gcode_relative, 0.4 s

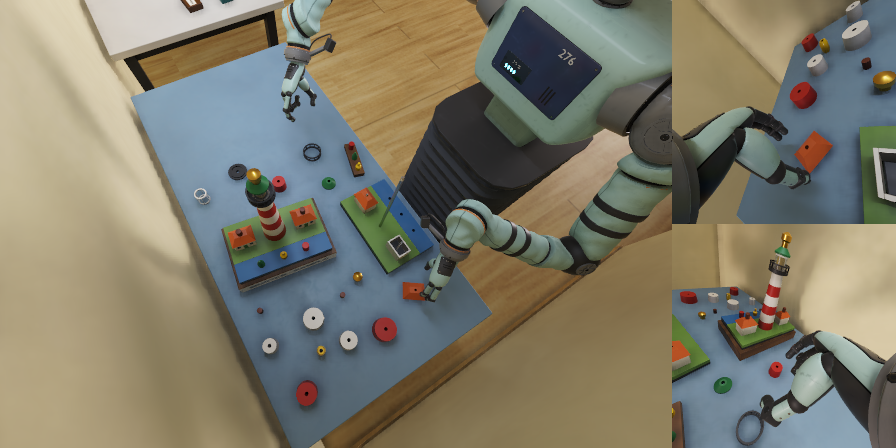R 459 -301 202, -13 42 -90, 96 30 0, 41, tips 12 3 98, 12 76 99, 5 36 62. L 402 218 75, 4 -4 -100, -71 -71 0, 57, tips 13 -5 105, 18 -74 106, 4 -74 106. Base. Camera 712 222 819, -24 -31 -92, -85 52 5

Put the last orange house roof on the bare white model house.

T1 G91 G1 X0.1 Y-0.4 Z-0.2 A0.0 B0.0 C0.0 S40.8
T2 G91 G1 X0.2 Y18.2 Z-21.4 A1.7 B1.7 C8.4 S57.4
